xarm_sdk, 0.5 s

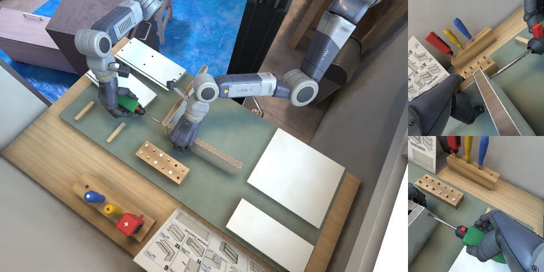R 490 -287 115, -33 35 -88, 92 -11 -38, 36, tips 15 19 125, 22 70 126, 4 71 126, -13 71 122, -27 69 108. L 523 -90 64, 1 1 -100, -99 17 -1, 9, tips 16 -28 124, 21 -52 125, 7 -52 126, -12 -52 122, -28 -51 109. Base. Camera 762 39 840, -35 -7 -93, -38 92 7
right.set_servo_cartesian([489.7, -287.2, 114.7, -156.4, -16.9, 76.2])
right.set_gripper_position(320)
right.move_thumb(15.5, 19.3, 125.1)
right.move_index(21.9, 70.0, 125.8)
right.move_middle(3.6, 70.8, 125.7)
right.move_ring(-12.6, 71.0, 121.6)
right.move_little(-27.3, 68.8, 108.5)
left.set_servo_cartesian([522.7, -90.0, 64.4, -179.3, 0.4, -99.8])
left.set_gripper_position(81)
left.move_thumb(16.4, -27.5, 123.8)
left.move_index(20.7, -51.7, 125.2)
left.move_middle(6.7, -51.7, 125.6)
left.move_ring(-11.9, -51.7, 121.7)
left.move_little(-27.7, -51.0, 109.0)
base.move(0.0, 0.0, 0.0)

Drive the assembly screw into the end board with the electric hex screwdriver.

right.set_servo_cartesian([488.7, -282.1, 114.3, -153.9, -17.0, 75.5])
right.set_gripper_position(188)
right.move_thumb(25.2, 72.6, 99.0)
right.move_index(20.3, 42.1, 116.5)
right.move_middle(4.5, 55.8, 121.5)
right.move_ring(-12.4, 66.1, 120.6)
right.move_little(-26.9, 67.5, 108.2)
left.set_servo_cartesian([519.2, -92.3, 54.1, -178.9, 0.2, -99.4])
left.set_gripper_position(0)
left.move_thumb(21.6, -73.8, 99.7)
left.move_index(18.8, -27.5, 111.7)
left.move_middle(4.7, -37.0, 117.3)
left.move_ring(-11.2, -45.7, 118.8)
left.move_little(-26.7, -49.3, 108.1)
base.move(0.0, -0.1, 0.0)
